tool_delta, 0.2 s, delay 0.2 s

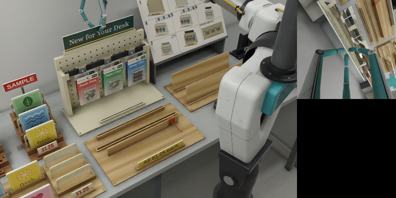R -189 709 1207, 1 100 -1, -43 -1 -90, 17, tips 0 -15 199, 14 7 199, -13 7 199. Base. Camera 1048, 0 66 75, 100 0 0

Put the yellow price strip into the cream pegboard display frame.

R521513471500500500504t500498500i501501500m498501500 B500500500
